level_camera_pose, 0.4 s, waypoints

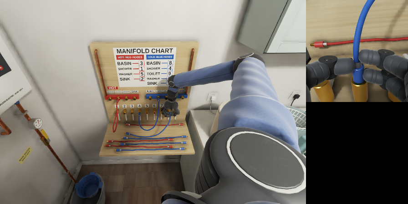R 142 813 888, 2 98 18, -99 0 12, 8, tips 0 -15 158, 15 11 161, -15 20 160. Base. Head -48 37. Camera 968, 0 60 80, 100 0 0
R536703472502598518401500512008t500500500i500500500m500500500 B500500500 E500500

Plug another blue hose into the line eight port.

R535703471502598517401500512032t500487501i500515500m500506500
